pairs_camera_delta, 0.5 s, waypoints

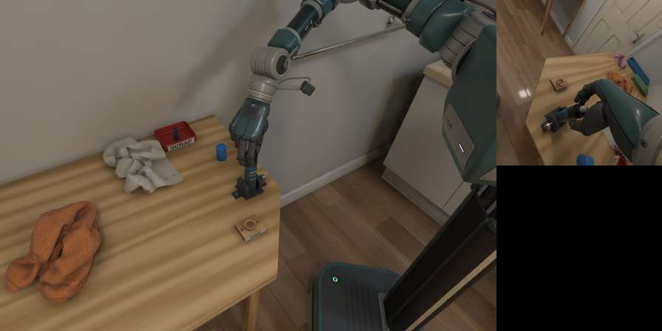R 10 -26 786, -4 71 71, -43 62 -65, 35, tips 16 21 124, 24 70 125, 7 73 125, -10 42 57, -22 41 51. Base. Camera 1469, 4 -71 -71

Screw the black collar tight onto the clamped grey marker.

position x=-3 y=+0 z=+1 rotation rx=+1.2 ry=-22.8 rz=-22.9 grip=+4 thumb thumb_x=+0 thumb_y=-3 thumb_z=+0 index index_x=+0 index_y=+2 index_z=+0 middle middle_x=-1 middle_y=+1 middle_z=+0 ring ring_x=+0 ring_y=-3 ring_z=+7 little little_x=+1 little_y=-2 little_z=+6 | base forward=+0 left=+0 turn_left=+0.0
